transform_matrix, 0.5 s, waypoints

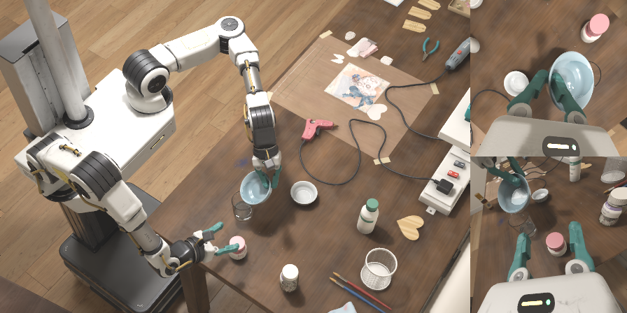R 485 -22 126, 32 88 -34, 94 -34 0, 61. L 492 174 147, 40 -33 -85, -84 -50 -21, 3. Camera 973 -594 1573, -35 45 -82, 80 59 -2
right matrix: 0.114 0.940 0.321 0.485 0.323 -0.340 0.883 -0.022 0.939 0.003 -0.343 0.126; gripper: 0.061
left matrix: 0.360 -0.841 0.404 0.492 -0.802 -0.500 -0.327 0.174 0.477 -0.207 -0.854 0.147; gripper: 0.003

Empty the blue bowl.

right matrix: 0.121 0.942 0.313 0.485 0.323 -0.335 0.885 -0.022 0.939 -0.006 -0.345 0.126
left matrix: 0.335 -0.827 0.451 0.490 -0.839 -0.480 -0.256 0.170 0.428 -0.293 -0.855 0.153; gripper: 0.000
